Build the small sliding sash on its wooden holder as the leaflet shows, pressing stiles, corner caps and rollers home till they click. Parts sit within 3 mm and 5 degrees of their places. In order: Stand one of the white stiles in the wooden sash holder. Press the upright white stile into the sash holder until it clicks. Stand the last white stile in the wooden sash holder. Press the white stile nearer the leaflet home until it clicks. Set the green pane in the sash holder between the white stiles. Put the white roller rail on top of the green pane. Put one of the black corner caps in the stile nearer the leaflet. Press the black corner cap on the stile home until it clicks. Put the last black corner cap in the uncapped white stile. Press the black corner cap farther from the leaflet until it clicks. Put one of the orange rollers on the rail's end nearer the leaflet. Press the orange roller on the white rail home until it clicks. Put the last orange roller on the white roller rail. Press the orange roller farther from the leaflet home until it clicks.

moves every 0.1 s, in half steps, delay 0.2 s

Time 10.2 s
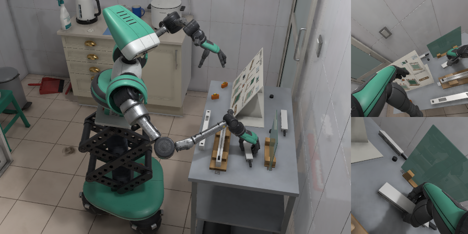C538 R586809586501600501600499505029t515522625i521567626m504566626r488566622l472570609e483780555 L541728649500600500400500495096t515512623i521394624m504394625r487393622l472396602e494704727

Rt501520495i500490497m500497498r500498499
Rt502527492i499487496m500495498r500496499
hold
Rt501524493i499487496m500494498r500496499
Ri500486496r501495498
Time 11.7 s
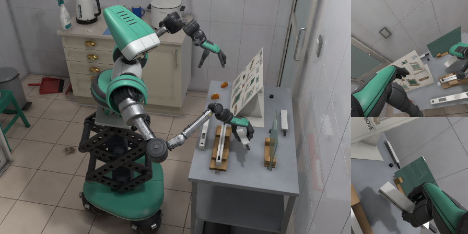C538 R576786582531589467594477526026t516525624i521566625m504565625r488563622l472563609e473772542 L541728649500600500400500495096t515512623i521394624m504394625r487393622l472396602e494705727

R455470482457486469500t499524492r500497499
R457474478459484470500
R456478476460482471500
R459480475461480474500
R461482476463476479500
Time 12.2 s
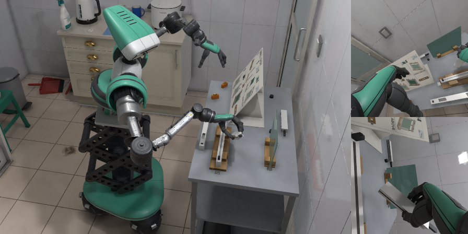C538 R566777576556562446582466546026t516525624i521566625m504565625r487563622l472563609e460762533 L541728649500600500400500495096t515512623i521394624m504394625r487393622l472396602e494705727

R464482473465474484500
R467484472468472488500e455362508
R467484472474472490500
R467484470475472493500
R471484472476472496500
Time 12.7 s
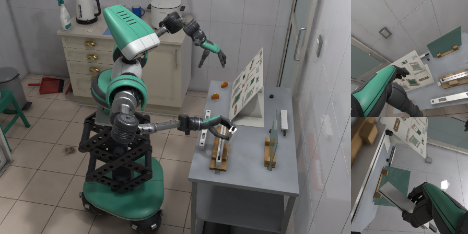C538 R558772570578533447562472574026t516525624i521566625m504565625r487563622l472563609e446728529 L541727649500600500400500495096t515512623i521394624m504394625r487393622l472396602e494704727

R475486473478474495500
R476488476478476495500
R477490479478478495500
R478490481480478495500
R478492481479478493500t498523493
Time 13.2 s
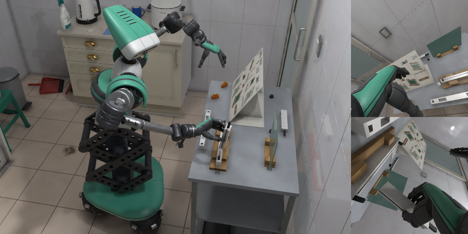C538 R550768563591517463539489591026t516525624i521566625m504565625r487563622l472563609e431713533 L541728649500600500400500495096t515512623i521394624m504394625r487393622l472396602e494704727

R478498481476478489500
R480504486477478487500
R486514492479480488500
R492516494483484488500
R496510498
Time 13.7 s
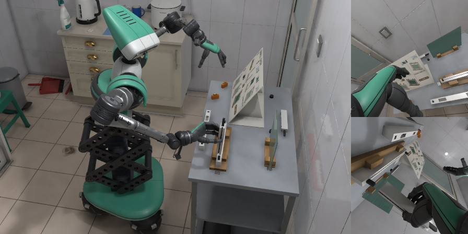C538 R545768559598502480520505598026t515525624i521566625m504565625r487564622l472563609e429710535 L541728649500600500400500495096t515512623i521394624m504394625r487393622l472396602e494704727

hold
R499498502
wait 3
R502502501499500502500
R504506502
R503508503499502502500
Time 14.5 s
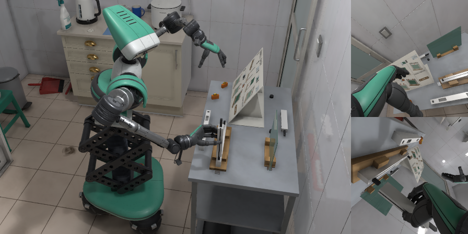C538 R545769559599499483517508598026t515525624i521566625m504565625r487564622l472563609e430710535 L541728649500600501400500495096t515512623i521394624m504394625r487393622l472396602e494704727

R503510503
R501510503
R500510500
R500510500
R500512500
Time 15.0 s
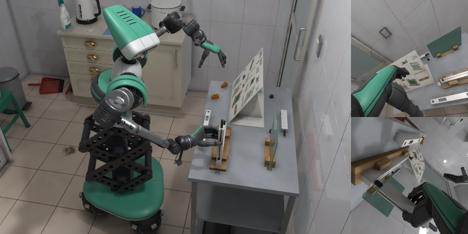C538 R545772559598500482518509598026t515525624i521566625m504565625r487564622l472563609e431712534 L541728649500600501400500495096t515512623i521394624m504394625r487393622l472396602e494704727

R498512499
R498510499
R500510500
R499510502
R499512502
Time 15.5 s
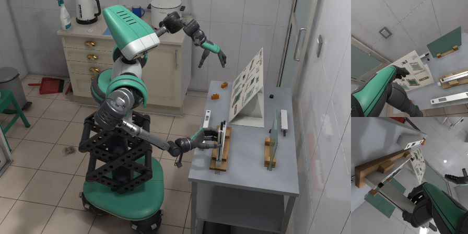C538 R545775559598500482518509598026t515525624i521566625m504565625r487564622l472563609e432714533 L541728649500600501400500495096t515512623i521394624m504394625r487393622l472396602e494704727

hold
R500502500
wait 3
R498500499t500521494i500488496m501495498
R498502499t500510498i500494499m500498499r500498499
R500502500t500499500i500501500m499500500r500501500
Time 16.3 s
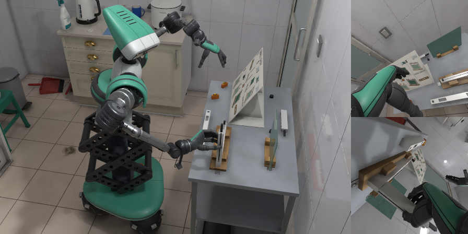C538 R545777559598500482518509598026t515525624i521566625m504565625r487564622l472563609e433715532 L541728649500600501400500495096t515512623i521394624m504394625r487393622l472396602e494704727

R497502501m500501500l500501500
R479500504t500499500i500502500m500502500r500502500l500502500
R459496508t500499500i500502500m500503500r500503500l500503500
R456496509t500497500i500504500m500504500r500504500l500505500
R466496507498500499500t500492500i500509500m500510500r500512500l500514500
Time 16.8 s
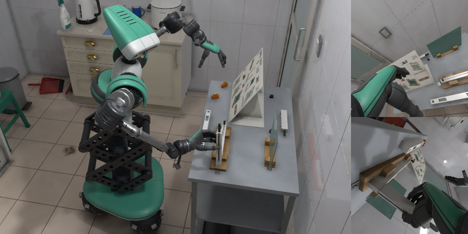C538 R541777560598500482518509598032t514522624i521569626m503568625r487566622l472565609e431713533 L541728649500600501400500495096t515512623i521394624m504394625r487393622l472396602e494704727

R481500503t500488500i500513500m500514500r500516500l500516500
Rt501492500l501512500
R500500500l501507499
Rl500504500
Rm501500500l500503500
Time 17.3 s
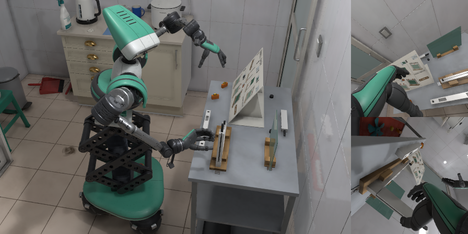C538 R537777561598499482518509598056t515511624i521582626m503583625r487583622l473583609e430710535 L541728649500600501400500495096t515512623i521394624m504394625r487393622l472396602e494704727

hold
hold
R507472499505504502500t500506500i500495500m500495500r500495500l500496500
R517442497508508506500
R524416495514514508500i500495500m500495500r500495500l500496500
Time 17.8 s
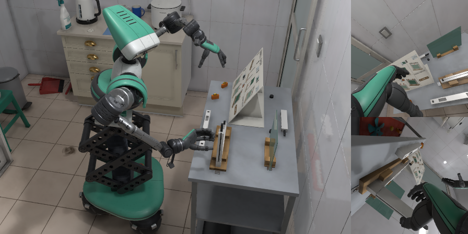C538 R537775561598500481519508598055t515512624i521581626m504582625r487583622l473584610e429709536 L541728649500600501400500495096t515512623i521394624m504394625r487393622l472396602e494704727

R527404494517518510500t500504500i500495500m500495500r500495500l500497500e458470529
R528402495520522509500t500504500i500495500m500495500r500494500l500497500e457480527
R529410493520526509500i500494500m500495500r500494500l500497500e468484523
R525424494518524508500t500504500i500494500m500495500r500494500l500497500e482480520
R520436496515522505500t499504500i500494500m500495500r500494500l500496500e494476519
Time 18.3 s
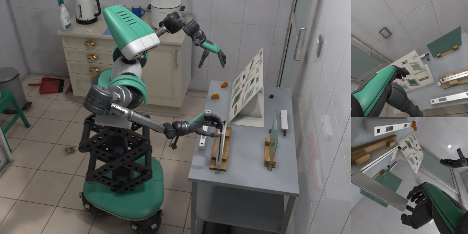C538 R544752558593513465536495593039t516519624i521573626m504573625r487573622l473578610e420702542 L541728649500600501400500495096t515512623i521394624m504394625r487393622l472396602e494705727

R517444497515524505500t499504500i500494500m500495500r500494500e504466526
R516450498517526506500t500504500i500494500m500495500r500494500l500496500e512452536
R516456498517526506500t500504500i500494500m500495500r500494500l500496500e517446545
R513460499515524505500t500505500i500494500m500495500r500494500l500496500e518448548
R512468499514522504500t500505500i500494500m500495500r500494500l500496500e515460540
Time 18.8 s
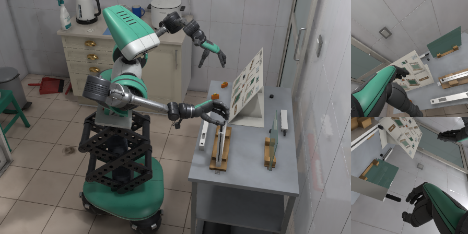C538 R549738557582525449556485582024t515525624i521563626m504565625r487564622l472572610e421691551 L541728649500600501400500495096t515512623i521394624m504394625r487393622l472396602e494704727

R509474500514520502500t500505500i500494500m500495500r500494500l500495500e512478523
R509478500514520504500t500505500i500493500m500495500r500494499l500495500e507492510
R507478499514518504500t500505500i500493500m500495500r500494499l500494500e505496504
R506480501514518504500t500505500m500495500r500495500l500494500e507496503
R506480501515520505500t500505500m500495500l500494500e510496502
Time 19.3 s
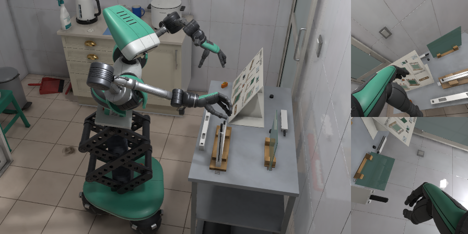C538 R551731557571536439570478568008t515533624i521553626m504557625r487554621l472565610e423685557 L541728649500600501400500495096t515512623i521394624m504394625r487393622l472396602e494705727

R507482503519522506500t500505500m500495500l500494500e513496501
R507482503521522507500t500505500l500494500e514494502
R505486502522522510500t500505500l500494500e515492505
R504488502526524512500t500503499i500498499m500499499e518492504
R502492501530524511500t501510497i500494498m500497499e518496499
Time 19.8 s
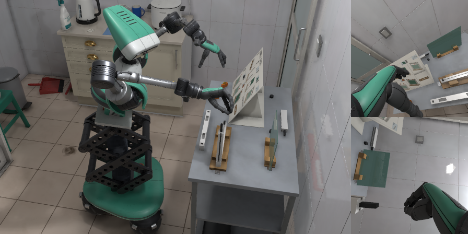C538 R552727557557549434582473551000t515539625i521551626m504551626r487551622l472556610e426684558 L541727649500600501400500495096t515512623i521394624m504394625r487393622l472396602e494704727

R502496501534524513500t502517493i499490496m500496498e519506487
R499504502537522515500t501511496i499494497m500498499e520522470
R497510503542520514500t500502499i499497499m500500499e521536453
R493516501545518516500i500497499m500500499e522548442
R491520500549518518500i500497499m500499500e525554441
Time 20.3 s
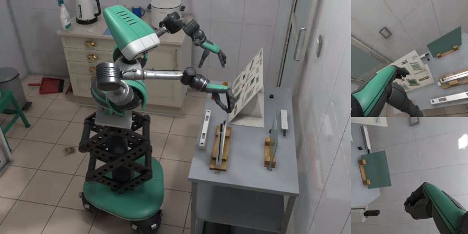C538 R552728558536574443593473525000t515543624i521551626m504549625r487551622l472553610e431685555 L541728649500600500400500495096t515512623i521394624m504394625r487393622l472396602e494705727

R487530499549520518500e522546455
R488536497549522518500e517532472
R487536499546524519500
R486536496544524520500
R491526496535522516500
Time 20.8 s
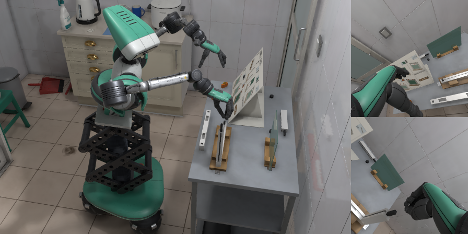C538 R548737559512597481599487495000t514541624i521551626m504549625r487551622l472553610e437697542 L541728649500600500400500495096t515512623i521394624m504394625r487393622l472396602e494705727

R495518496526518512500
R498508499515512507500i499497499
hold
hold
hold
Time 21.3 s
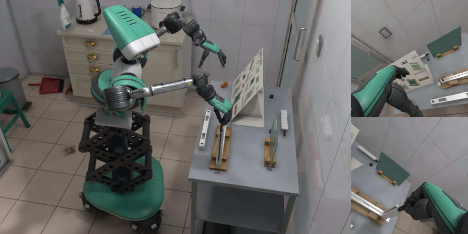C538 R546742559501600501598499480000t514541624i521551626m504549625r487551622l472553610e440700540 L541728649500600500400500495096t515512623i521394624m504394625r487393622l472396602e494705727

hold
R498504499
R498508499
R498512499
R500512500
R500510500498500499500
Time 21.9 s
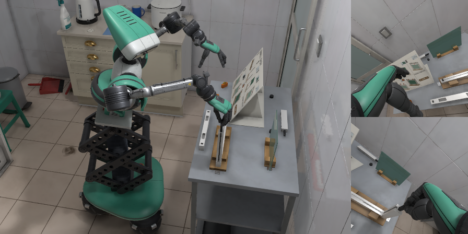C538 R546742559501600500598499480000t514541624i521551626m504549625r487551622l472553610e440700540 L541728649500600501400500495096t515512623i521394624m504394625r487393622l472396602e494705727

R500510500i500497499
R497512501t501507498i500492497m500498499r500496500l501496500
R498516499
R500518500
R501522498t501506498
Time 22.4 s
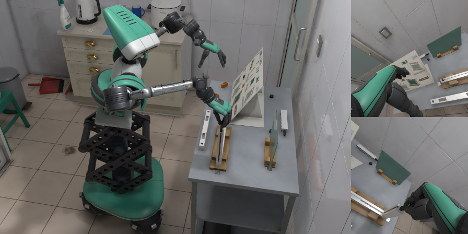C538 R546745560502600499598498480000t514541624i521551626m504549625r487549622l472551610e439700540 L541727649500600500400500495096t515512623i521394624m504394625r487393622l472396602e494704727

R501526498
R499530497
R499532497
R499536497
R499540497e504500500
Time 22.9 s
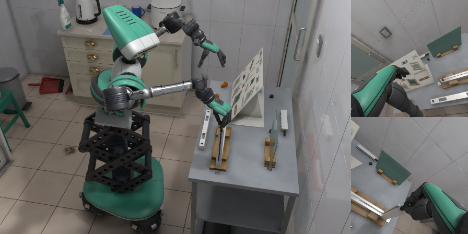C538 R546746560504600499598496480000t514541624i522550625m504548624r487547622l473549610e439701540 L540727649500600500400500495096t515512623i521394624m504394625r487393622l472396602e494705727

R499542497e504500500
Re504502500
R506504496500500500500
R503504497500500504500
hold
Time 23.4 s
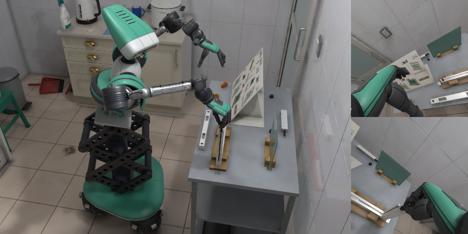C538 R546746560504600499598495480000t514541624i522550625m504549624r487547622l473549610e439700540 L540727649500600500400500495096t515512623i521394624m504394625r487393622l472396602e494704727

R499506497501500503500
Ri499494498
hold
Rm500499500
R499498497501500503500t501502499i499500500m500505501r500505501l498505501
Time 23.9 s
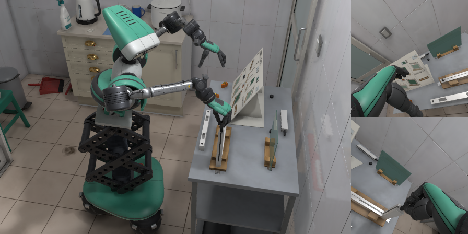C538 R546745560503600499598497480000t514540624i522550625m504548624r487547622l473549610e439700540 L541727649500600500400500495096t515512623i521394624m504394625r487393622l472396602e494704727

R499482497t501487501i501516503m499514502r499519502l496517502
R505462485501502503500t501473501i500527502m499531502r498528501l498529501
R512444468501504503500t500472500i500529500m500525500r500526499l501529499
R517444453501508503500i499521497m501517499r502515498
R521450444501514503500m501509499r502511498l502509498
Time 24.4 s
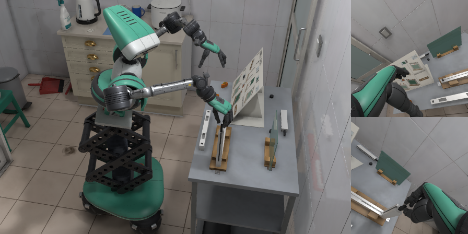C538 R546741558501600500598499480020t515528625i522563629m503564627r486565624l469566612e440700540 L541728649500600500400500495096t515512623i521394624m504394625r487393622l472396602e494704727

R521462448501514503500t500497500
R517472457501512503500r500504500
R510482474
R502492490
hold
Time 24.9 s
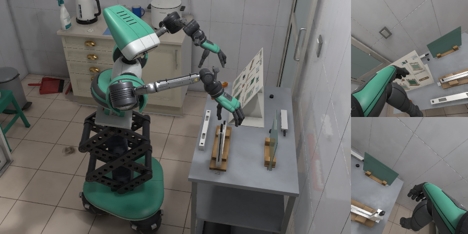C538 R551729545498600501595502470059t515510624i521584626m504584625r488585621l472586609e446697543 L541728649500600501400500495096t515512623i521394624m504394625r487393622l472396602e494704727

hold
hold
R500500500 B500499504
B501497512
B501494524
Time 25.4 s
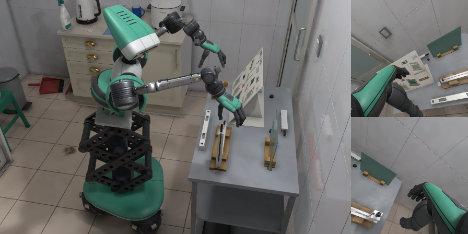C538 R552729545498600501595502470059t515510624i521584626m504584625r488585622l472586609e447697543 L541727649500600500400500494096t515512623i521394624m504394625r487393622l472396602e494704727

B502491536
B502488547
B503486556
B503485564
B504483570
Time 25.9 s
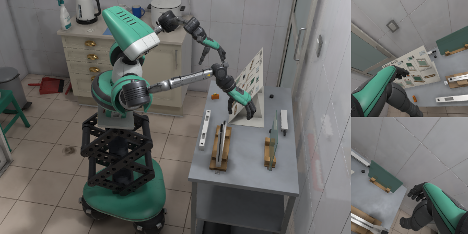C538 R568729560498600501599502484059t515510624i521584626m504584625r488585622l472586609e464697543 L542728662500600500402500480096t515512623i521394624m504394625r487393622l472396602e484704732

B504482575
B504481578
B504481580
B505480580
B505481577
